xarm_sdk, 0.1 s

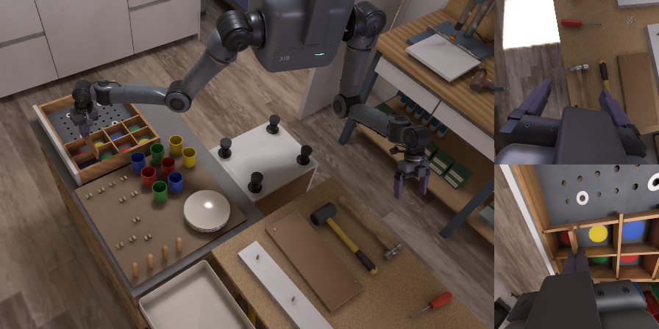R -119 -788 132, 7 -16 -98, -33 93 -17, 5. L 558 280 305, 50 -1 -87, 0 -100 1, 94. Camera 1136 -646 1443, -57 27 -78, 30 95 11
right.set_servo_cartesian([-119.1, -788.1, 131.9, -170.0, 0.4, -160.4])
right.set_gripper_position(45)
left.set_servo_cartesian([558.2, 280.3, 305.3, 179.6, -30.0, 0.1])
left.set_gripper_position(850)

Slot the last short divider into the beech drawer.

right.set_servo_cartesian([-120.0, -789.1, 125.9, -170.0, 0.4, -160.5])
right.set_gripper_position(0)
left.set_servo_cartesian([558.7, 280.2, 305.2, 179.7, -30.0, 0.2])
